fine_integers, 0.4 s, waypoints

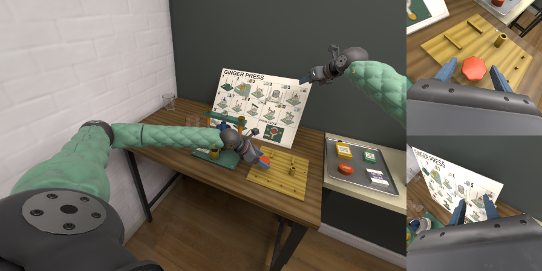R 1058 249 318, 47 65 -61, 81 -58 1, 39. L 776 263 31, 56 -56 -61, -71 -71 0, 76. Base. Head 41 35. Camera 133 64 610, 61 53 -58, 65 -76 0
105845,24949,31818,-22230,-11501,-11073,3922,77601,26263,3115,23560,-9700,11595,7612,0,0,0,7112,6114

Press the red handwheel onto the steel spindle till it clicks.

105825,24939,31853,-22228,-11504,-11080,3922,77804,26138,2448,23574,-9700,11601,7556,-4,-2,0,7110,6114
